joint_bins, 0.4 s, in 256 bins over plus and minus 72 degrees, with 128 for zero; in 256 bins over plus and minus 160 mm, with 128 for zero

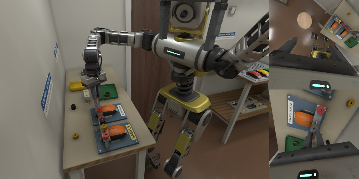R joints 94 50 -97 110 -89 86 139, 419 -202 120, 0 0 -100, 98 18 0, 15. L joints -24 147 57 78 139 -111 37, 382 223 475, 0 0 -100, 0 -100 0, 110. Torso joints 433. Base. Camera 698 435 555, -55 -66 -51, -78 63 1

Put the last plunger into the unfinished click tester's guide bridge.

128 128 128 128 128 128 128 22 128 128 128 128 128 128 128 255 128 128 128 128
